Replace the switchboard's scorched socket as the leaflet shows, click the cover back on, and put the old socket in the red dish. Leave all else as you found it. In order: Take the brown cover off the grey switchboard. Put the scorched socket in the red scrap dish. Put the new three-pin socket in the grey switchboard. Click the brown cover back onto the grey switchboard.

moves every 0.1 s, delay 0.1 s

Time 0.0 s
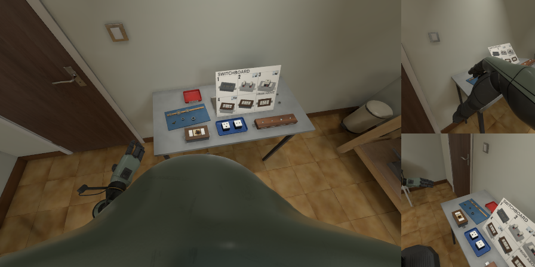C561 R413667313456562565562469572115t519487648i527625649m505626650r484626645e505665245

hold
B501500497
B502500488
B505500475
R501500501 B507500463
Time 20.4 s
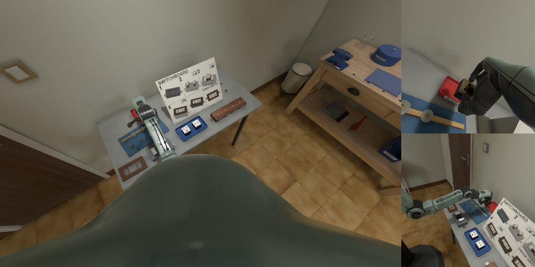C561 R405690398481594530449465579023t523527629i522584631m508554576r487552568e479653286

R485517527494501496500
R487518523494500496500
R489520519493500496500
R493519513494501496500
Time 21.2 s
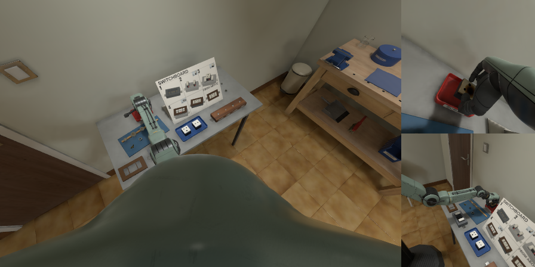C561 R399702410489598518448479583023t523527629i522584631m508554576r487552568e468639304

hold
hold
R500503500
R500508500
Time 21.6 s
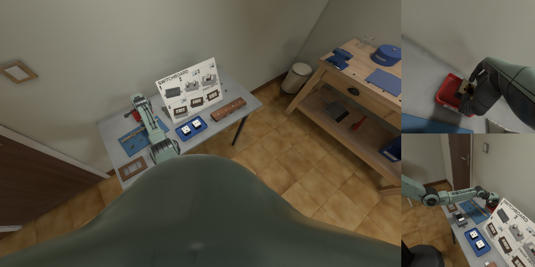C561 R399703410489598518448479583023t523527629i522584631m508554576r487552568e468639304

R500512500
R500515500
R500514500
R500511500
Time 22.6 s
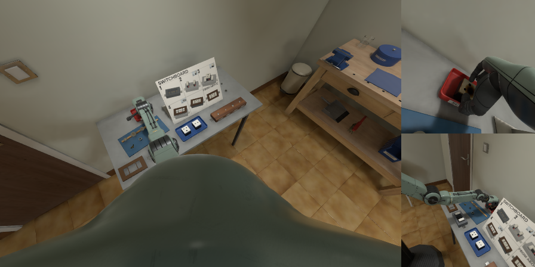C561 R399710410489598518448479583023t522527629i523585631m508554576r487552568e466636306

Rt500499500i500501500
hold
Rt500498500i499502500
R500499500t500497500i499503500m500499503r500499502
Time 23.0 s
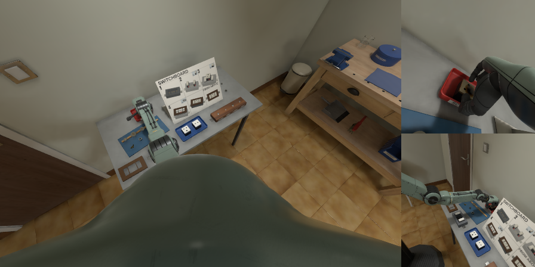C561 R399710410489598518448479583025t522526629i523585631m508554576r487552568e467636306

R500494499t499496501i499505500m500499507r500498506
R501488499t500497500m500498509r500499506
R506484495502502502500m500499508r500499507
R510481492504505504500m500500506r500499506
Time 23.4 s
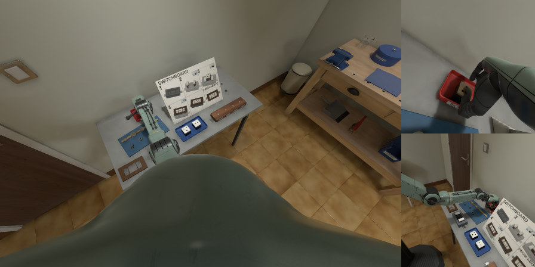C561 R400705409488597519450477583030t522522629i522590631m508552585r487550574e469640302

R512481489504507505500r500498505
R515480487505509506500m500501502
R520481483505511507500
R523482480505513507500m500500501
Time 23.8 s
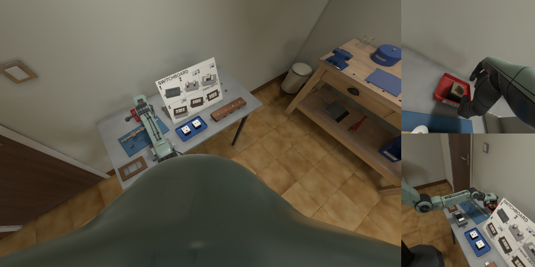C561 R406697404482594528464467587031t522522629i522591631m508553589r487548579e476651289

R529487475502517506500
R535493470498521506500
R539498468496523506500
R540500468495524506500
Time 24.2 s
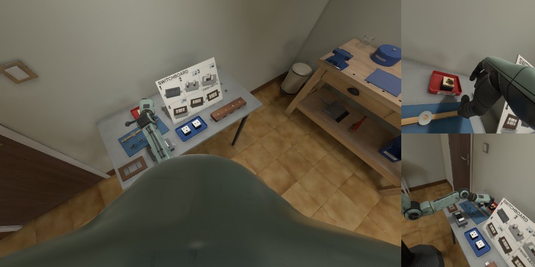C561 R421693392482593533494466594031t522522629i522591631m508552589r487548579e484659273

R541501470494524506500
R543500473494524505500
R545500477495525505500
R548501481496525504500
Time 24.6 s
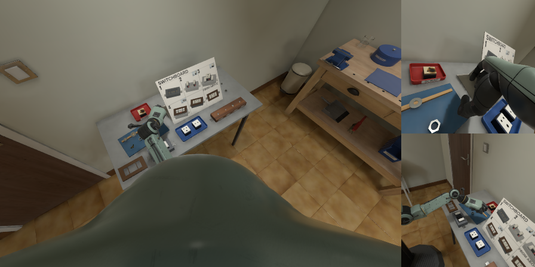C561 R440692380484594532531474592031t522522629i522591631m508552589r487548579e491663262

R550501487497525504500
R550501492497525504500
R548504495494524502500
R545508496491522500500
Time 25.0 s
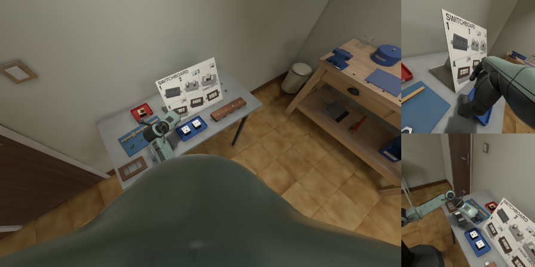C561 R459693376488594532560481578031t522522629i522591631m508552589r487548579e494664259

R538512498486518498500
R530516500480515496500
R523518502480512496500
R516518502484509497500
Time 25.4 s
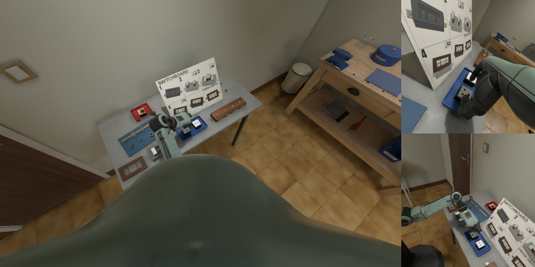C561 R475700374498600509579497561031t522522629i522591631m508552589r487548579e491661270

R510516500490505498500
R504513499
R501508499
R500503500
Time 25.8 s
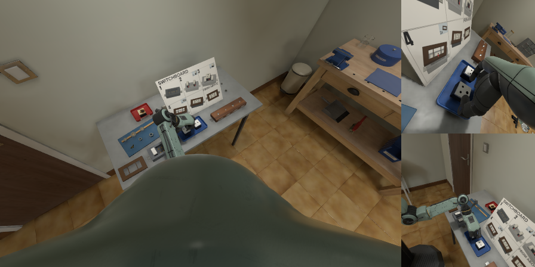C561 R478706374499600500582501558031t522522629i522591631m508552589r487548579e490660274

hold
hold
hold
R499504500
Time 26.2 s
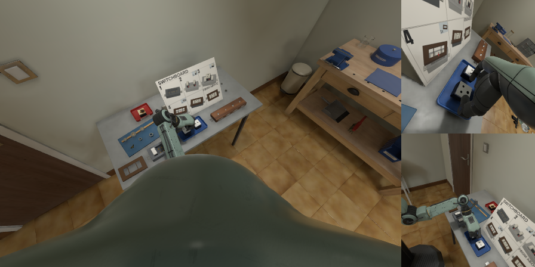C561 R478706374500600500581500558031t522522629i522591631m508552589r487548579e490660274

R499508500
R499509500
R500509499
R500508499
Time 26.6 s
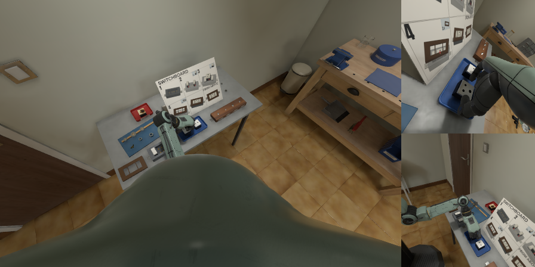C561 R478709374500600500581500558031t522522629i522591631m508552589r487548579e490660274

R500506500
R500503500
R500501500
hold
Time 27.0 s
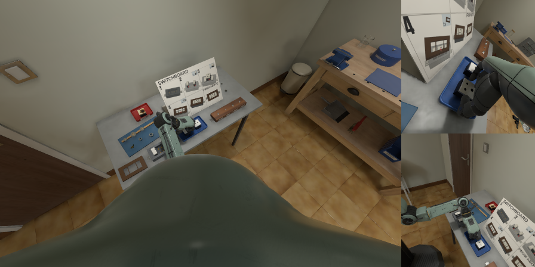C561 R478711374500600500581500558031t522522629i522591631m508552589r487548579e490660273

hold
Rt500504499i501496499
Rt500505499i501495499
hold
Rt500503500i500495500
Rt500503500i500495500
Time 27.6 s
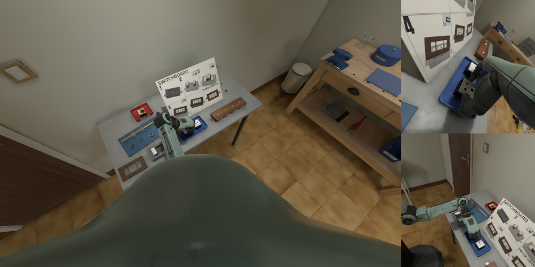C561 R478711374500600500581500558024t522526628i522586630m508552589r487548579e490660273

Rt500500501i499500500
Rt500504499i501495498m500500499r500500499
Rt501510497i502490496m500500496r500500497
Rt501514495i502486494r500500496
R500500500500499499500m500500496
Rt501516495i502484494m500500496r500500497
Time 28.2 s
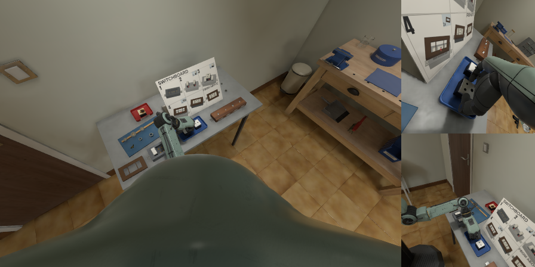C561 R478711374500600500581500558023t522527629i523585630m508553586r487548577e490660274

R500500500500500500500m500500496r500500497
Rm500500496r500500497
Rm500500496r500501497
Rm500500496r500501497
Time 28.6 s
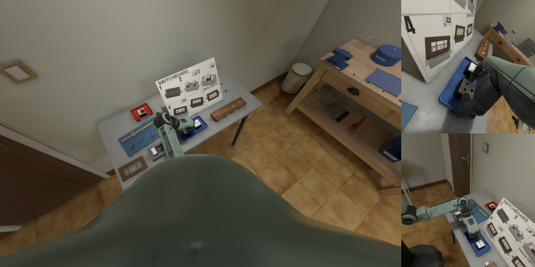C561 R478711374500600500581500558023t522527629i522585631m508553581r487548573e490660274

R500497500
R500491500m500501497r500501497
R499483499501498500500
R497478497503495500500
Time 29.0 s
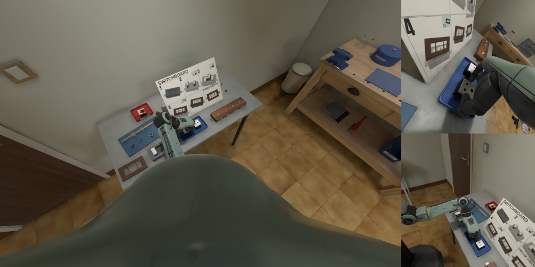C561 R478708373500600500581500559023t522527629i522584631m508553577r487550569e490660273

R495477494505489499500r500502499
R492478491509481499500
R491480489512476499500
R490481488512475499500
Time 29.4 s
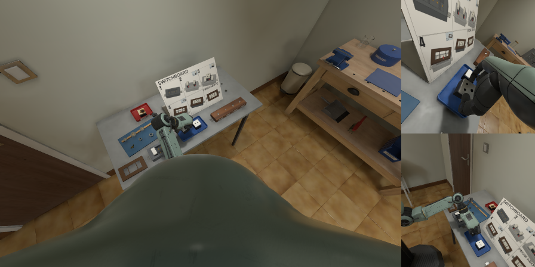C561 R476700371500600508570494571023t522527629i522584631m508554576r487552568e493662265

R489483487512474499500
R489485487513474499500
R489488488511474499500
R489491489508474497500
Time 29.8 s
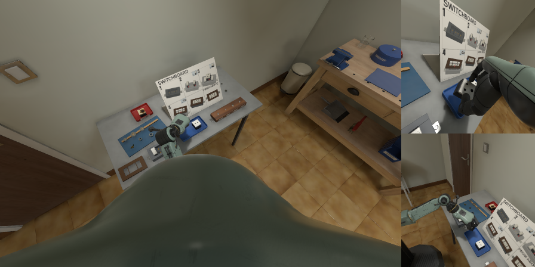C561 R471692367496597525537478590023t522527629i522584631m508554576r487552567e501665247

R490494490505474495500
R491496491504474494500
R491497492503475494500
R491499491502475494500
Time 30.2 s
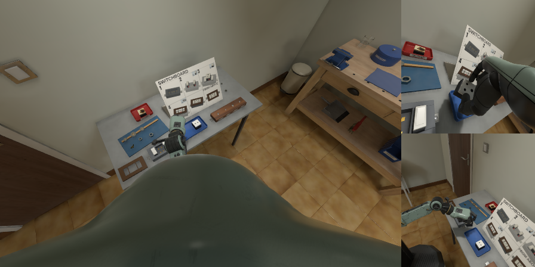C561 R466689362492595531498469595023t522527629i522584631m508554576r487552567e505665238

R490499491502475494500
R490499491503475494500
R490500491503475494500
R489501490502475494500
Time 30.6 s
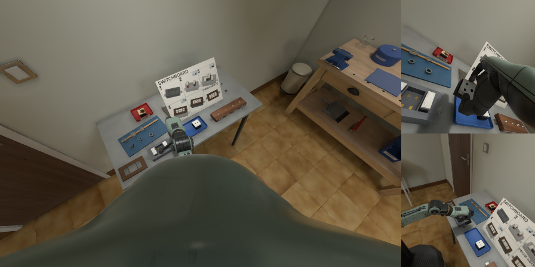C561 R461688358490594531460467586023t522527630i522584631m508554576r487552567e505664236

R489501490502474493500
R489500490502473493500
R488500490501472493500
R488501490501472493500
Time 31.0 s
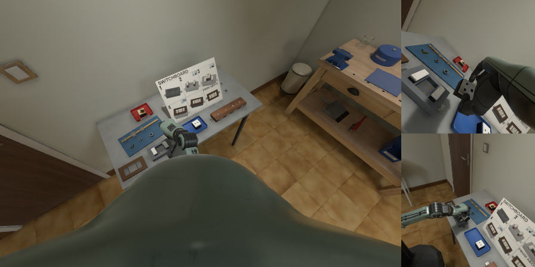C561 R456688353488594531424471558023t522527630i522584631m508554576r487552567e503665241

R488501490502473493500
R489502490502473493500
R489503490501472492500
R489504491499473491500
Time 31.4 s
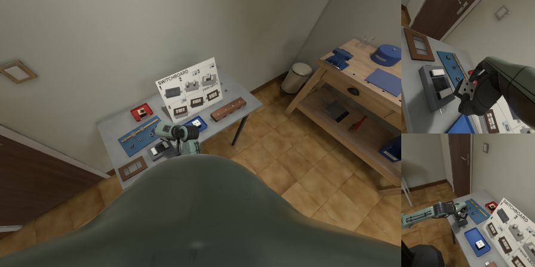C561 R451689349486595529404480520023t522527630i522584631m508554576r487552567e501665251

R488506491498474490500
R488508491497474489500
R488509491496474489500
R488510491496474489500
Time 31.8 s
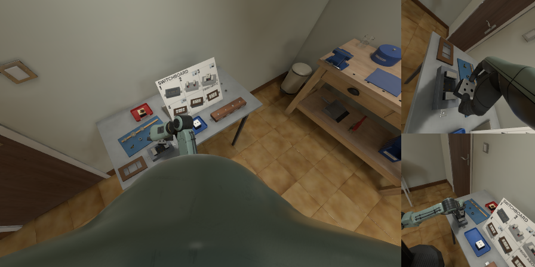C561 R446691345490596524401493486023t522527630i522584631m508554576r487552567e499664260

R488511492497475489500
R490510493497479490500
R493510494497483492500
R496511497499490496500
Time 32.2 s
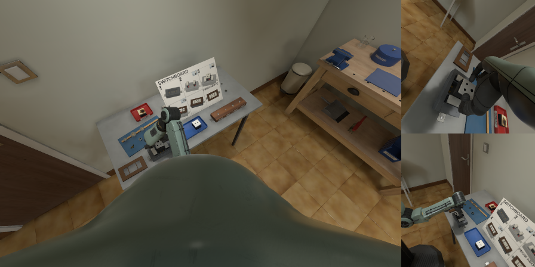C561 R442697340499598518415508449023t522527630i522584631m508554576r487552567e492660273

R498512499
R499508499
R500502499
hold
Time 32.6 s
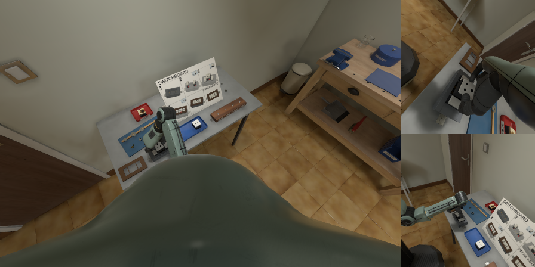C561 R441701340500599517418510444023t522527630i522584631m508554576r487552567e492660273

hold
hold
R500501500499500500500
R500503501499501499500
R500505501499501498500
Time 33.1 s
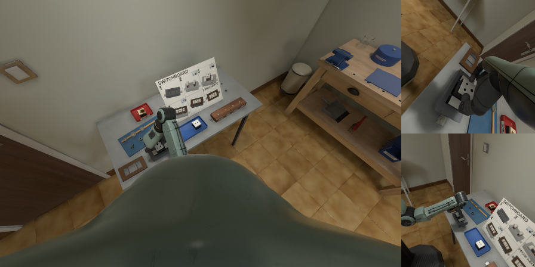C561 R441701340500599517418510444023t522527630i522584631m508554576r487552567e492660273

R500505501
R500505500
R500503498499500500500
R500502496497500500500
